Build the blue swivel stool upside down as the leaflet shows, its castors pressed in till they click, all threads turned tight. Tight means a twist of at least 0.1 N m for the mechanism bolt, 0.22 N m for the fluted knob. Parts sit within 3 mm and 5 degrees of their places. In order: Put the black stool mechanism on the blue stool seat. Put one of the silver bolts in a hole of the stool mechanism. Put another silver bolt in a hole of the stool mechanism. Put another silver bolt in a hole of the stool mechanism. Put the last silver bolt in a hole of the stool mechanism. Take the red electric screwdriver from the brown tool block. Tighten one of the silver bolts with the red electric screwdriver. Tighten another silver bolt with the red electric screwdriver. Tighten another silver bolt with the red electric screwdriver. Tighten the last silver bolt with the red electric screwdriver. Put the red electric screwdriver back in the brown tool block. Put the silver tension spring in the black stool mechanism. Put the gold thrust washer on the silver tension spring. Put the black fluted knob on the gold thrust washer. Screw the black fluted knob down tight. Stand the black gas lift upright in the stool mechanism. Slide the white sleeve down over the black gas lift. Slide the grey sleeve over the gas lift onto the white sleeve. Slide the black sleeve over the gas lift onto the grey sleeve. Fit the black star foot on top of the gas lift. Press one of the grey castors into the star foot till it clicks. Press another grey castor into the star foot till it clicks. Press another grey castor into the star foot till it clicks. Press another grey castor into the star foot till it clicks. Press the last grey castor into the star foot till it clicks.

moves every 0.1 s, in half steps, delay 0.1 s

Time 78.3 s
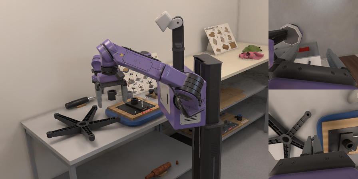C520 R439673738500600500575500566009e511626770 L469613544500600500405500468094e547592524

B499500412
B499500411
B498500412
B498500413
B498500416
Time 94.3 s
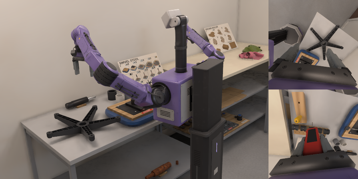C520 R577639821486599509453501412046e632630764 L428613648500600500413500549094e464592580

R373454457498468499500
R375456451499468497500
R375458444500468500500
R377460436500468500500
R381462429500468500500
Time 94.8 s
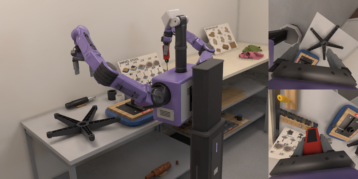C520 R550629812486599504475500403046e617619769 L428613648500600500413500549094e464592580

R386466423500468500500
R390470416499468502500
R393474408499468502500
R400480401499468502500e427486503
R404482394499468502500
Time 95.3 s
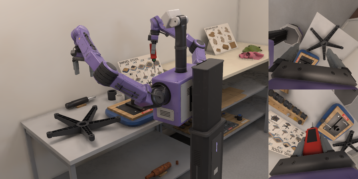C520 R525623796486599500498500400046e601612771 L428613648500600500413500549094e464592580

R412488389499468502500
R418494384499468502500
R425500379499468502500
R432506376498468503500
R438514373498466503500
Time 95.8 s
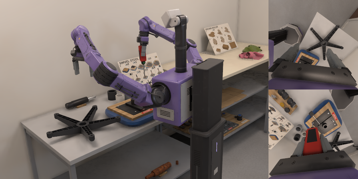C520 R508621775486599497519500402046e586610771 L428613648500600500413500549094e464592580

R445522370498468503500
R452532370498468503500
R459542370498468503500
R469554374500468504500
R476564378500468504500
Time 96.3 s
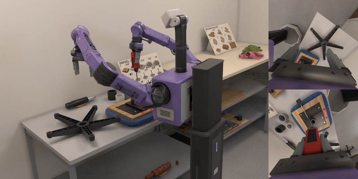C520 R494627745486599492544499410046e573614769 L428613648500600500413500549094e464592580

R481578388500472504500
R486592399498474503500
R492608416498480503500
R496616436499486502500
R500604460499492502500
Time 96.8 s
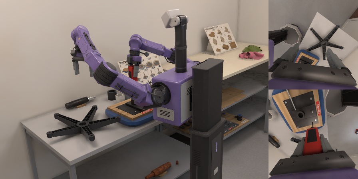C520 R490644721485598489561500421046e563625768 L428613648500600500413500549094e464592580

R501582479
R503548492
R503524499
hold
hold
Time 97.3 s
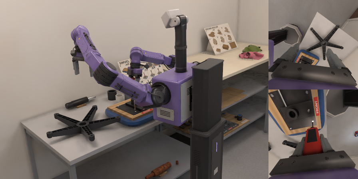C520 R490661716485598488564500423046e562635769 L428613648500600500413500549094e464592580

R500498500
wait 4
R502498497
R504500493
R506504494
R504508498
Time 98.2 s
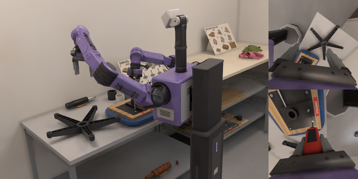C520 R490661716485598488564500423046e562636769 L428613648500600500413500549094e464592580

R503512499
R500512500
R500512500
R499512497
R498514499497498501500
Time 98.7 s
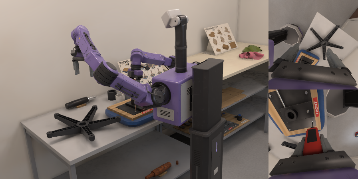C520 R491663715485598488564500423046e563636769 L428613648500600500413500549094e464592580

Re500522500
hold
R498514499
hold
hold
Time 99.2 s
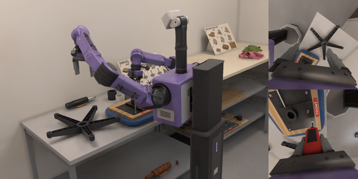C520 R491663715485598488565500424046e562638769 L428613648500600500413500549094e464593581

R498514499
hold
hold
hold
R498514499
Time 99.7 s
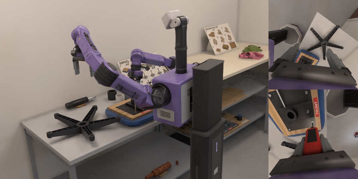C520 R491663715485598488565500424046e562638769 L428613648500600500413500549094e464593581

hold
hold
hold
hold
hold
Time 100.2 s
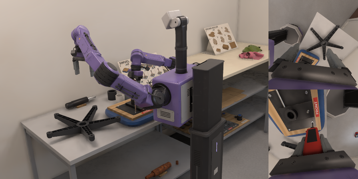C520 R491664715485598488565500424046e563638769 L428613648500600500413500549094e464593581

hold
hold
R498512499
hold
hold
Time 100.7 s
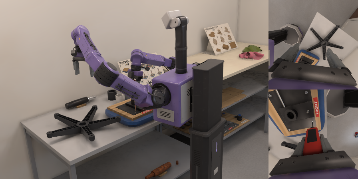C520 R491664715485598488565500424046e563638769 L428613648500600500413500549094e464593581

hold
hold
hold
R498512499
hold
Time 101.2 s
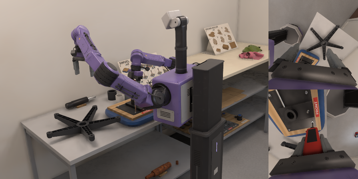C520 R491664715485598488565500424046e563638769 L428613648500600500413500549094e464593581

hold
hold
hold
hold
hold
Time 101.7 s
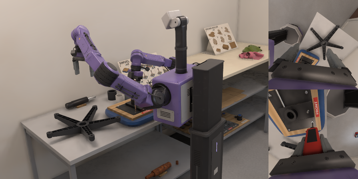C520 R491664715485598488565500424046e563639769 L428613648500600500413500549094e464593581

hold
R498510499
hold
hold
hold
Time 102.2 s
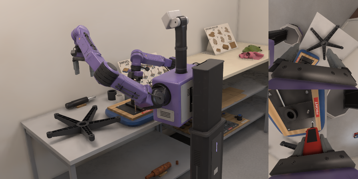C520 R491664715485598488566500425046e563639769 L428613648500600500413500549094e464593581

R498506499
R498500499497500501500
hold
R499496497
R502482497
R509468494
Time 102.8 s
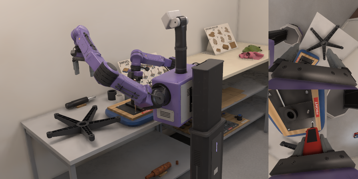C520 R491664715486598487566500425046e563638769 L428613648500600500413500549094e464593581

R535456486
R567456481
R600468485
R618478501501502498500
R613488534
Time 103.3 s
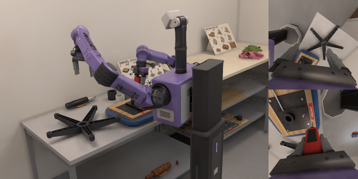C520 R502657713485598487566500425046e567636771 L428613648500600500413500549094e464593581

R596494568
R562504601
R530512616
R507520604
R495524579
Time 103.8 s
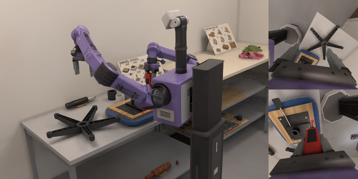C520 R517657729485598487565500424046e590637776 L428613648500600500413500549094e464593581

R494518546
R496510521
hold
R500500500500502500500
hold
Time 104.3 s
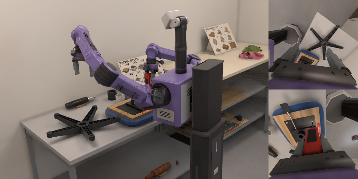C520 R516661737485598487565500424046e596638776 L428613648500600500413500549094e464593581

R500498500
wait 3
R501500498
R501502498
R503506499
R502510501
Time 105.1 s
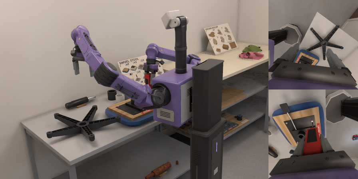C520 R516661737485598487565500424046e596638776 L428613648500600500413500549094e464593581

R500512500
R500512500
R500512500
R501512498
R501514498499500502500
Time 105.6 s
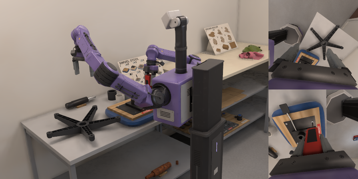C520 R517663737485598488565500424046e597639776 L428613648500600500413500549094e464593581

R498516499
hold
hold
hold
hold
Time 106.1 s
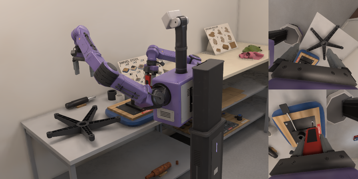C520 R517663737485598488565501424046e597639776 L428613648500600500413500549094e464593581

hold
hold
R498514499
hold
hold
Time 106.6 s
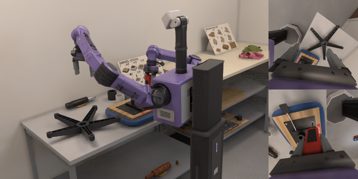C520 R517663737485598488565501424046e597639776 L428613648500600500413500549094e464593581

hold
R497514501
hold
hold
hold
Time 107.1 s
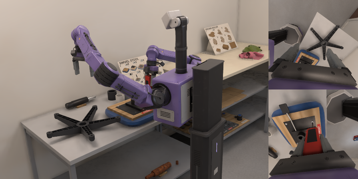C520 R517664737485598488565501424046e597639776 L428613648500600500413500549094e464593581

hold
R498512499
hold
hold
R500512500
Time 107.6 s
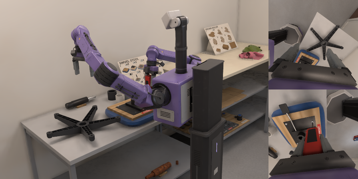C520 R517664737485598488565501424046e597639776 L428613648500600500413500549094e464593581

hold
hold
R498512499
hold
hold
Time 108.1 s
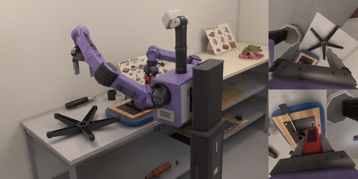C520 R517664737485598488565501424046e597639775 L428613648500600500413500549094e464593581

hold
hold
hold
hold
hold
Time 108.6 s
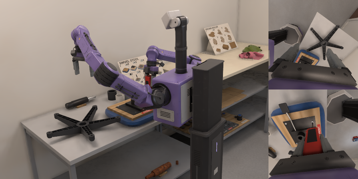C520 R517664737485598488566501425046e597639776 L428613648500600500413500549094e464593581

R498512499
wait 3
R497506501498500499500
R498502499497498501500
R500500500
R500498500
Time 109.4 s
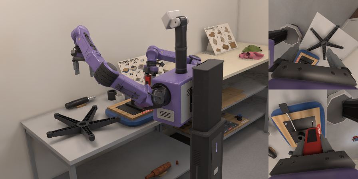C520 R517664737485598488566500425046e597639776 L428613648500600500413500549094e464593581

R500484500
R496470502
R485458519500500500500
R471460541
R454468568
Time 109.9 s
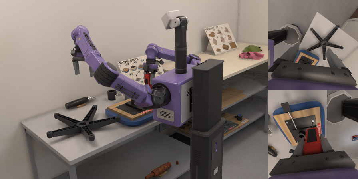C520 R516661738485598487566500425046e596638776 L428613648500600500413500549094e464593581

R442478587500502500500e467488500
R437486600
R434494600
R434502600502502501500
R437510595
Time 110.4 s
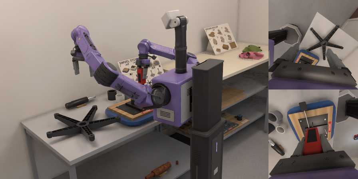C520 R503656758486598486566499425046e589634775 L428613648500600500413500549094e464593581

R451518578
R466522554502502501500
R482520529
hold
hold
